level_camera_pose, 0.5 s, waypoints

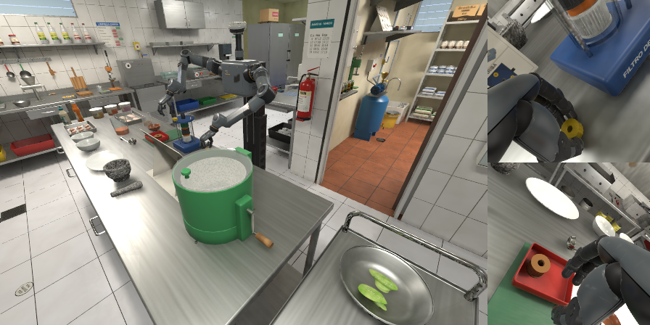R -608 461 1538, 1 100 0, -82 1 -58, 40, tips 17 19 123, 26 75 125, 6 75 124, -13 40 66. L -277 637 1272, 0 100 0, 91 0 42, 22, tips 17 -27 123, 25 -65 125, 6 -64 124, -13 -40 64. Base. Camera 656, -2 51 86, 100 3 0
R348615634501600500418501442040t500500500i500500500m500500500r500500500 L431659568500600500591500542022t500500500i500500500m500500500r500500500 B500500500

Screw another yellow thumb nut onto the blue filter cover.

R348615635501600500418501442040t500499500 L431653568500600500591500542007t502481494i499512496m500510496r500500495
